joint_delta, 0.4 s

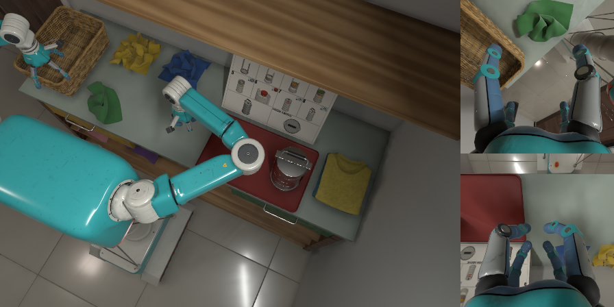R joints 76 64 -60 123 96 -95 31, 377 -221 213, 0 0 -100, 72 70 0, 32, tips 0 -23 123, 22 0 123, 0 23 123, -22 0 123. L joints 65 77 -36 128 -74 106 -22, 339 298 275, -1 0 -100, 0 -100 0, 126, tips 0 73 123, 73 0 123, 0 -73 123, -73 0 123. Torso joints 451. Base. Camera -44 -583 1330, 31 14 -94, 40 -92 0

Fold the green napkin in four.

R528344439463442517611501t500500500i500500500m500500500r500500500 L501500501500501500500500 B500500500
